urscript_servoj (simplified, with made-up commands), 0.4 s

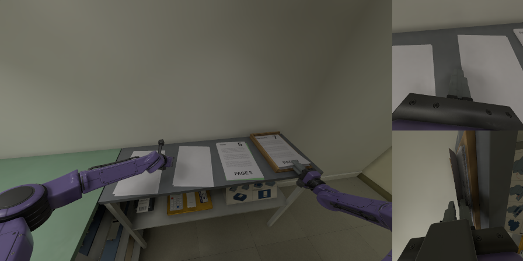R joints 98 79 26 71 -107 59 92, 541 -644 910, 100 -2 -7, -7 0 -100, 13. L joints 89 31 74 90 38 48 46, 659 58 931, 65 -27 -71, -39 -92 0, 0. Torso joints 778. Base. Camera 137 -13 1509, 80 -12 -59, -15 -99 0
right: servoj([1.7040, 1.3850, 0.4591, 1.2322, -1.8662, 1.0284, 1.6075])
right: rq_move(221)
left: servoj([1.5449, 0.5478, 1.2865, 1.5635, 0.6590, 0.8308, 0.7946])
left: rq_move(255)
set_torso([0.778])
set_base([0.000, 0.000, 0.0000])

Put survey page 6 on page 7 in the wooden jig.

right: servoj([1.7700, 1.4941, 0.4490, 1.3042, -1.9533, 0.9981, 1.5989])
set_base([0.000, 0.000, -0.0004])
